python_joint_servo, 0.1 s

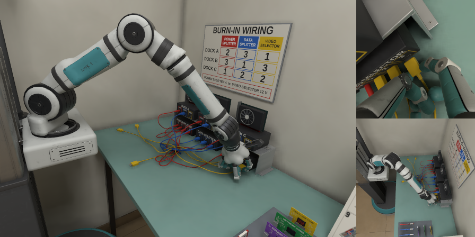R joints 36 47 92 -123 -24 -84, 667 -337 823, 55 2 -84, -84 2 -55, 39, tips 0 28 99, 17 1 145, 16 22 108, -16 22 108, -15 1 143. Torso joints 633. Base. Camera 16 -758 1305, 56 75 -36, 81 -58 6
arm.servo_j([0.629, 0.819, 1.606, -2.154, -0.416, -1.475])
arm.gripper.move(0.039)
arm.move_thumb(0.000, 0.028, 0.099)
arm.move_index(0.017, 0.001, 0.145)
arm.move_middle(0.016, 0.022, 0.108)
arm.move_ring(-0.016, 0.022, 0.108)
arm.move_little(-0.015, 0.001, 0.143)
torso.move(0.633)
base.move(0.000, 0.000, 0.000)

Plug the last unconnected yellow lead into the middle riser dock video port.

arm.servo_j([0.624, 0.821, 1.599, -2.161, -0.415, -1.464])
arm.gripper.move(0.038)
arm.move_thumb(0.000, 0.028, 0.100)
arm.move_index(-0.002, -0.001, 0.136)
arm.move_little(0.003, 0.000, 0.134)
